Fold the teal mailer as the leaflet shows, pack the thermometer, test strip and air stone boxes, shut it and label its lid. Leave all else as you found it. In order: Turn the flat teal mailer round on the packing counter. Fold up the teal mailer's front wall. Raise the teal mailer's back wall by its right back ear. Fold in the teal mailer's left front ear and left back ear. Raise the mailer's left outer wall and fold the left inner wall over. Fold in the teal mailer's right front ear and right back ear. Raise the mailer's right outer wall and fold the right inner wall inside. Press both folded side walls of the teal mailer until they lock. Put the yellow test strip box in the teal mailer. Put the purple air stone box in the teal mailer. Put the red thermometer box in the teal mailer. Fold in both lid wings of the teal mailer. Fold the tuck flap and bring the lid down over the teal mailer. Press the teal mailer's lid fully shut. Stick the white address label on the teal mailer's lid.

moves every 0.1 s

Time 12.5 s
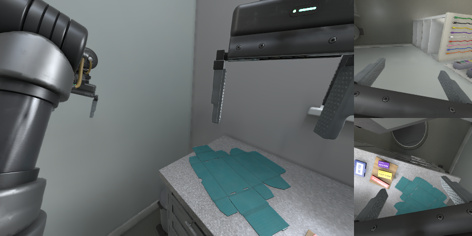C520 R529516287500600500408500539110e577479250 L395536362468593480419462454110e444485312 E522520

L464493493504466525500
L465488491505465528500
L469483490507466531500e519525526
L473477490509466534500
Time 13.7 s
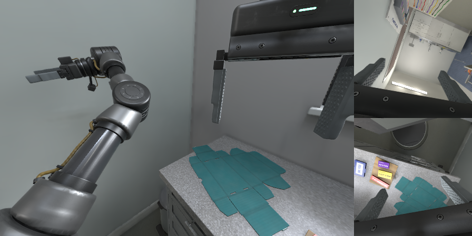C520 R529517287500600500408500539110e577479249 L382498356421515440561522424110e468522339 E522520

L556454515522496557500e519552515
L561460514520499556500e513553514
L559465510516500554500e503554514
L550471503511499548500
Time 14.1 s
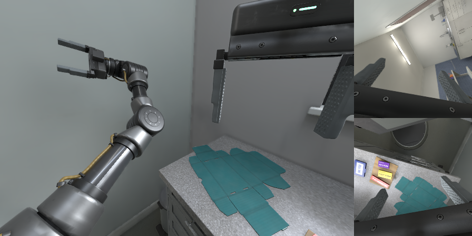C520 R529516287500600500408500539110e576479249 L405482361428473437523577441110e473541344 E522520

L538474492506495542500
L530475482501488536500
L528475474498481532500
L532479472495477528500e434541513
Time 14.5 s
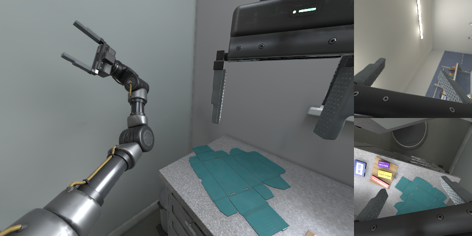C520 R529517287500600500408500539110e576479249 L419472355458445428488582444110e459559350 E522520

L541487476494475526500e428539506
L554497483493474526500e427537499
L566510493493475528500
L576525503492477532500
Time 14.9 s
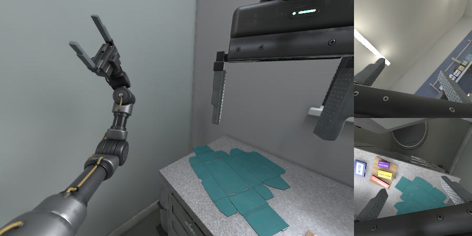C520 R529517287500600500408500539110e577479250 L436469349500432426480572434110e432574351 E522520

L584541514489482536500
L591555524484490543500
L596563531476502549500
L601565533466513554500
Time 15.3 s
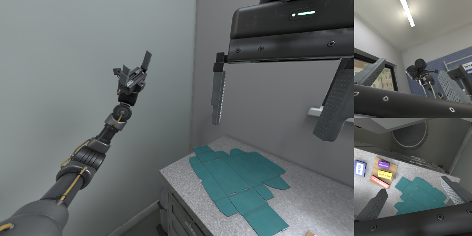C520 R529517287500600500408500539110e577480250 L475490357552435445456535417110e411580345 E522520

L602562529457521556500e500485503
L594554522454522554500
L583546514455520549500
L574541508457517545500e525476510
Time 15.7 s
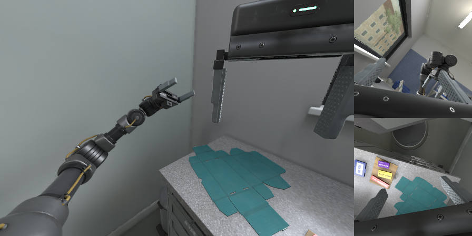C520 R529516287500600500408500539110e577480250 L513513367579456458439447441110e415574348 E522520

Re498498497 L567540504458514543500e525473509
L562541502458510543500e524470507
L556542500459506542500e525472506
L549543499462502541500e526472504
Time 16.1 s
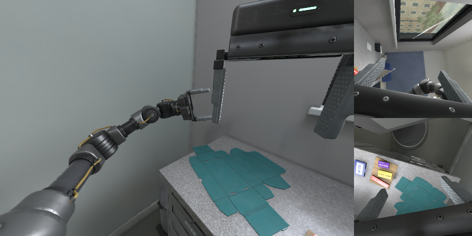C520 R529516287500600500408500539110e577479250 L538530368591483462480402495110e426564351 E522520

L542543500464498540500e526472503
L535543501465495538500e524471501
L527543502467491537500e521472500
L520542504470488536500e522473499
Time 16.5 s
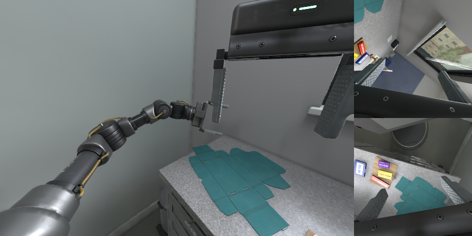C520 R529516287500600500408500539110e577479250 L552548368593515467529415543110e435553351 E522520

L514540505473485534500e522472497
L508538507475482532500e520474496
L502535509478480529500e518475495
L497531511480479527500e518475494
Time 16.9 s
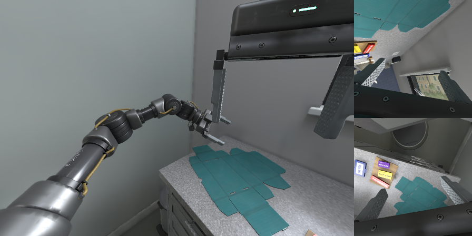C520 R529516287500600500408500539110e577479250 L556563371586546477545454577110e444544350 E522520

L493527512482478525500e517477494
L490523513485476524500e517477493
L488520513487476521500e515479493
L485516514489476519500e514480492
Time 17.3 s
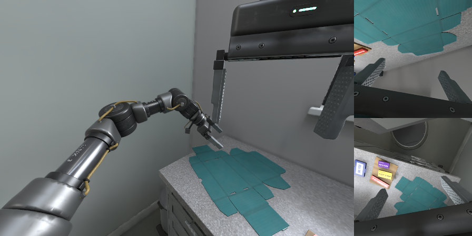C520 R529516287500600500408500539110e577479250 L553573376572568489527486595110e450535348 E522520

L483513514491476517500e512480492
L483510513493477515500
L483507513494478513500
L483504512496480512500
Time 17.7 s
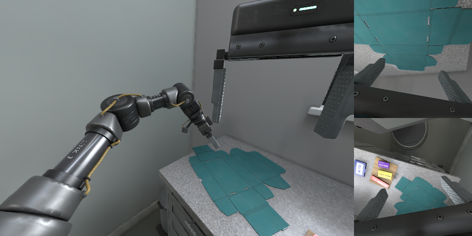C520 R529516287500600500408500539110e577479250 L546578382558582502496500600110e454529345 E522520

L483503511497481510500e510484493
L484501510498483509500
L486500508498485507500
L487499508499486506500
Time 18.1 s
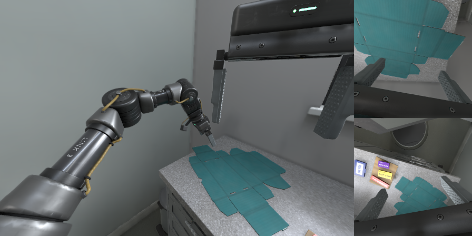C520 R529516287500600500408500539110e577479250 L540578386545588511472502596110e457524342 E522520

L488499507499488505500
L491498505500490504500
L494498504500493503500e504494496
L495499502500495502500e502494497
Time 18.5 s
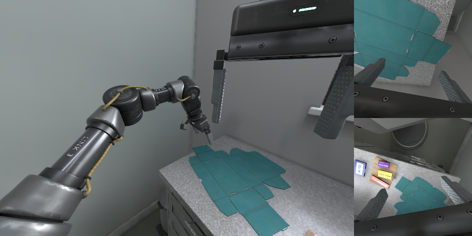C520 R529516287500600500408500539110e577479250 L536578388538591517459501591110e459522341 E522520

L497499501
hold
hold
hold
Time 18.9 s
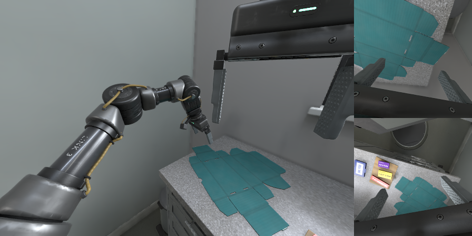C520 R529517287500600500408500539110e577479250 L535578389537591518456500590110e459521340 E522520

hold
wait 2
E496503
E476519
E445544
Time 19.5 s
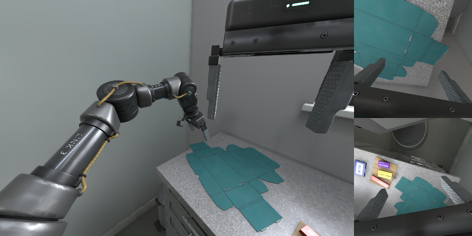C522 R526516289500600500406500534110e575478254 L527577391536591519452500588110e454520338 E520522

E415567
E399580
E406574
E433553
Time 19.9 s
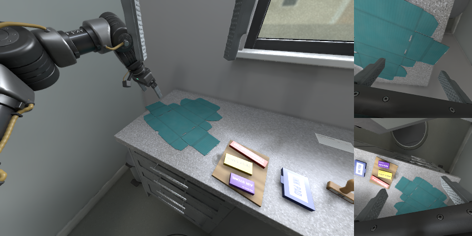C540 R500509296500600500400500495110e559472283 L461570390526591532422500562110e414513314 E497540

L500500500
hold
hold
hold
hold
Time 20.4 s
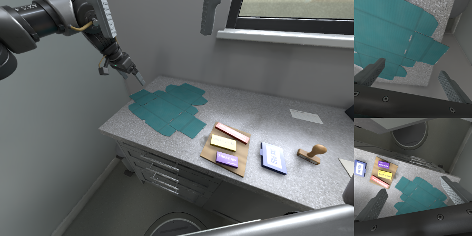C544 R494507297500600500401500487110e555470289 L448569387523591534417500555110e407512307 E492544

hold
R501503502497506499500 L500501500500500500496
R502507506494512498500 L500503500500500500492
R504513511489520496500 L500505500
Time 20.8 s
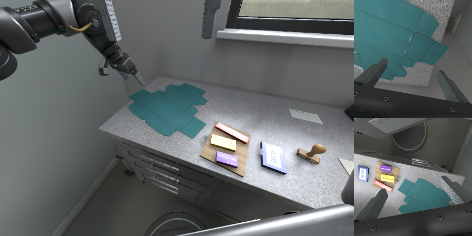C544 R495509298502600494400502497110e555471291 L448570388523591534417500555102e407512307 E492544

R505517514485527495500 L500506501500500500493
R506521517481535493500e511514523 L500506501
R507524520478542492500 L501507500500500500493
R507526523476548491500 L501507499
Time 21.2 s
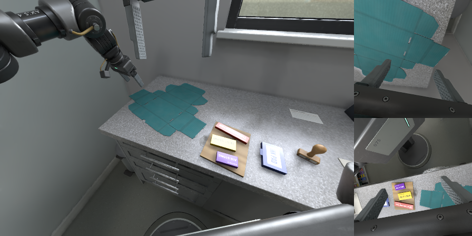C544 R497518305501594466412517544110e559477300 L448572387523591534417500555088e406514308 E492544

R506527525475549491500 L501508500500499500492
R505528527473551489500 L500508500
R504528529473551488500 L500508500500500500493
R503528529473551486500 L500508500
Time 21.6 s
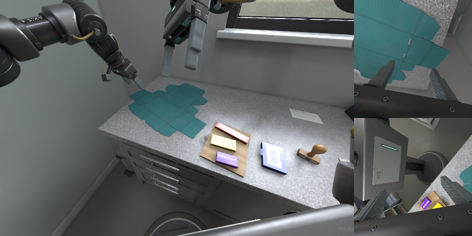C544 R499529316481577439464552577110e570487311 L448576387523591534416500555073e405516308 E492544

R503528530474550485500 L500508500500500500492
R503528531473549483500 L500508499
R504528532473548481500 L500507499500499500493
R504529533472547480500 L500508500
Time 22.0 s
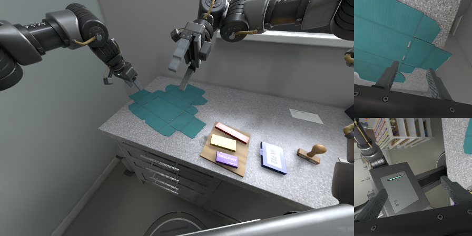C544 R500541329454560435529579553110e583497317 L448579387522591534416500554058e404518309 E492544

R503529534471547480500 L500508500500500500493
R503529535472547480500e534524505 L500509500
R504530536472548480500e534524502 L500508500500500500492
R506532537473548480500e530520500 L500508499
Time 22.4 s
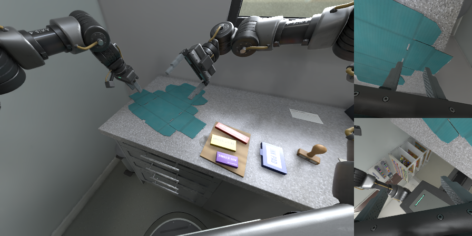C544 R502553343431553451566574487110e596507320 L448582388522591534416500554043e403520309 E492544

R507533538473548480500e524519500 L500507499500500500493
R507532538474547481500 L500508500
R507533538475546482497 L499509500500499500493
R507531534478542483500 L499509500
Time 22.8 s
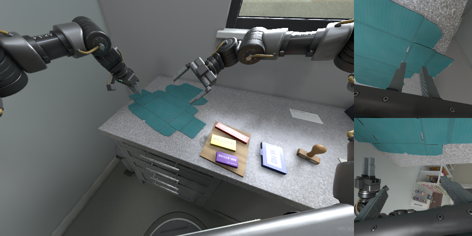C544 R505567358422560479552541425109e603513320 L448586388522591534416500554029e402522310 E492544

R506528530480539485485 L499508500500500501492
R506526524482537486500 L500508499
R506527521484537486477e492494501 L500508499500500500493
R506526517486537486500e488490501 L500508500
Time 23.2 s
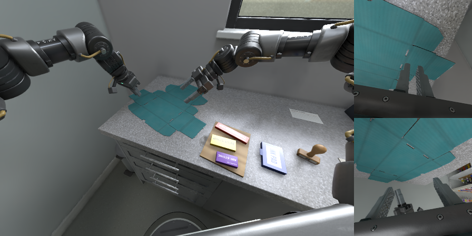C544 R507578368431572502511513401074e602514321 L448589387521592534416500554014e402524310 E492544

R505526514487538486460e484489502 L499508500500499500495
R504526509488539487468e479489503 L499508500
R505525506490538487460 L500507500
R505522503491535487469 L500505500
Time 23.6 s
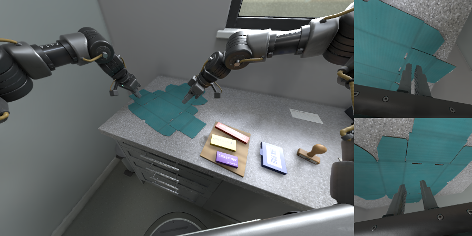C544 R509588372451585521460500408022e594509322 L448592388521592534415500553008e401525311 E492544

R504519502493531489471 L500504500500500500492
R503516501494525491500 L500504500
R502512500496518494500 L500504500
R502506500498510496500
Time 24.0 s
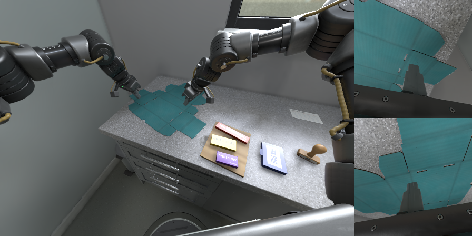C544 R511594372469591527434500425000e584507324 L448594388521592534415500553000e401526311 E492544

hold
hold
L500500499
hold
R500505501 L500506501
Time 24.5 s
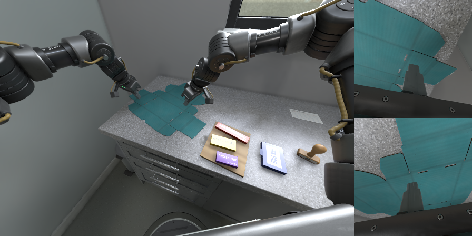C544 R511594372470591528433500426000e582507325 L448594387521592534415500553000e401527311 E492544

R500514502 L501514502
R500522503499499500500e497511507 L501522503
R500525503e497512507 L501524504501500499500
R500522502e499513507 L500523503
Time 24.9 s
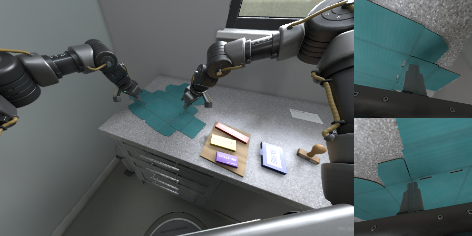C544 R511600373470591527433500426000e581511327 L448600388521592534415500553000e401531312 E492544

R500517500e501515507 L500517501
R500510502e503513506 L500510494
R502506505e504513505 L499506485
R503506510e502510504 L499507475e482498491
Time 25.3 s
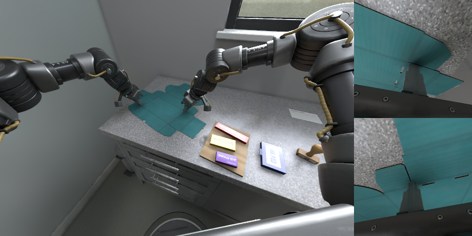C544 R511605374469591527434500425000e582516330 L448605387522591536415499553000e398534312 E492544

R503506514 L499507470
R503507517 L498506468
R502507517 L500507467
R500507517 L503507467
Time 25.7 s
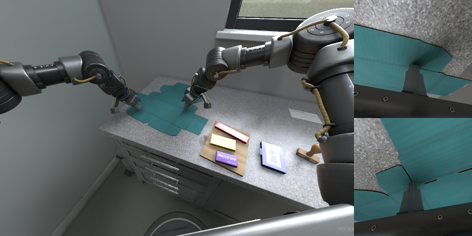C544 R512605379469591526434499425000e582518331 L448605376522590537415499553000e389533308 E492544

R498507518 L505507468
R496507517 L506507468
R494507517 L507507468e493497495
R491507515 L509507468e496495496
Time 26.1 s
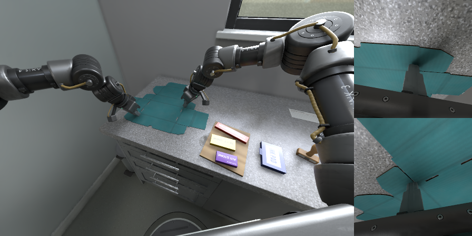C544 R510605384470592526434499425000e579519332 L450605364522590537415499553000e385532305 E492544

R490507514 L511507468
R489507512 L512507470
R490507511 L512507472
R492507508 L509507480
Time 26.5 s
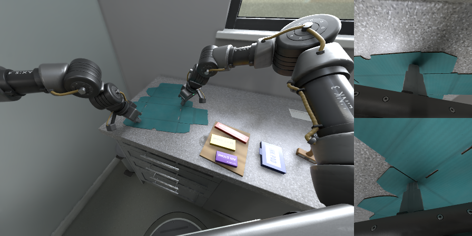C544 R507605388470592527433500425000e574520333 L453605353521590537415499552000e384530304 E492544

R495507506 L505507489
L502507495
hold
L501507498
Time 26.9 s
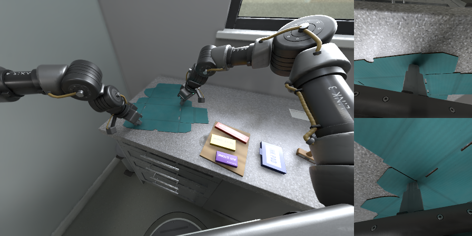C544 R507605389470592527433500425000e573520333 L455605350522590537415499553000e384530304 E492544

hold
L501507498
R497507504 L505508494
R497508504 L509509490
R495508506 L513509485
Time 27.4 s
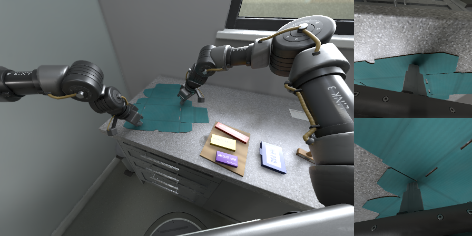C544 R506605389470592527433500425000e573520333 L456605348521590537415498552000e385530305 E492544

R494508507 L516509484
R493509507 L518509483
R493509506 L518509484
R492509506 L518509485
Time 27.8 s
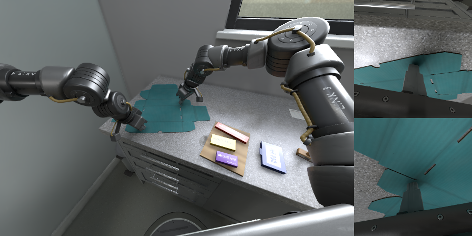C544 R505605391470592527433500426000e571521334 L461605343521590537415498552000e389528306 E492544

R492509505 L517509487
L513510491
hold
R496508503
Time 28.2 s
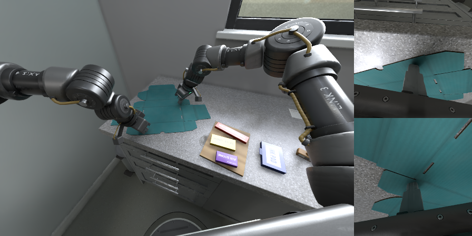C544 R504605391470592527433500426000e569521334 L464605340520591537415498552000e392527308 E492544

hold
hold
R497499503 L504499500
R496490502500499501510e501491496 L505489500497503499518
R494481497500493502509e504486494 L511480504498509500500
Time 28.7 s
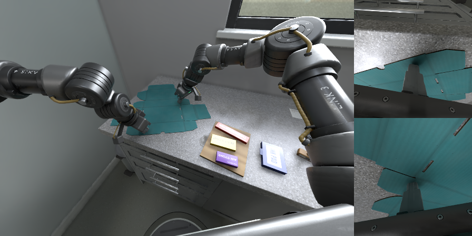C544 R503603391470592527434500425002e569520332 L465603338521591535416499554000e392526306 E492544

R491476488501484504520e509486494 L518477505499518502540e509484499
R488481482502476505500 L527483506500526504540
R487491480502471506527 L531492509499531505540
R484498479502468506500 L534497512499534505539
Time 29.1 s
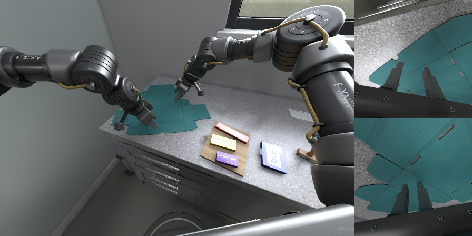C544 R498596386458589518458498409025e573517332 L475596342527593526437497578048e398522309 E492544

R484499479501469506520 L532498512499534505540
R485498479501472506500 L529498509499531504531
R488497481502475505505 L525497507499527504527
R492499485501481504500 L520498505500521503500e527493505
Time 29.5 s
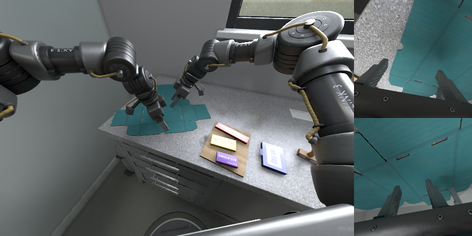C544 R492595377447585501497499400050e574519332 L487595345529595511476496597104e410521312 E492544

R494500490501486503500 L514499504500515502500
R496500494 L507500503500509501500
R498500498500497500500
L500500500
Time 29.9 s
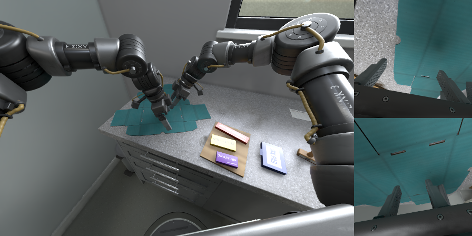C544 R491595374445584494510500400050e573519332 L491595346529596507491496599104e416519313 E492544

R500500500
hold
R500506500 L500505500
R500515500e500506502 L500514500500499500500
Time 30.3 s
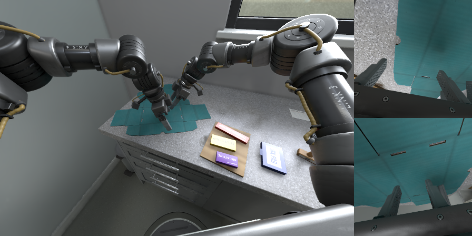C544 R491596374446584494510500401050e573520332 L491596346529595507490496599104e416520313 E492544

R500522499e500510503 L500520501
R500523500e500512504 L500522501
R500521500e500512504 L500517501500499500500
R500518500e501510503 L500509500
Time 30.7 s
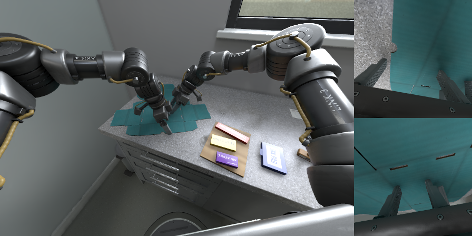C544 R491604374445584494510500401050e573524334 L491604347529596507489496599104e416525315 E492544

R500515499e499509503
R500516499e499508502
Re499507502
hold
